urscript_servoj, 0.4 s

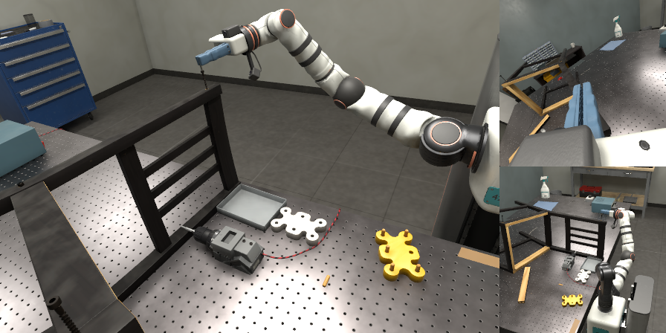R joints 54 109 56 98 -66 -14, 252 -711 399, 90 -41 -14, -43 -89 -15, 3. Torso joints 566. Camera 876 -182 627, -68 -47 -56, -51 86 -10
servoj([0.9483, 1.9030, 0.9714, 1.7153, -1.1484, -0.2441])
rq_move(248)
set_torso([0.566])

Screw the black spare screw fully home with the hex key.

servoj([0.8133, 1.9737, 0.9008, 1.8273, -1.1322, -0.2616])
rq_move(254)
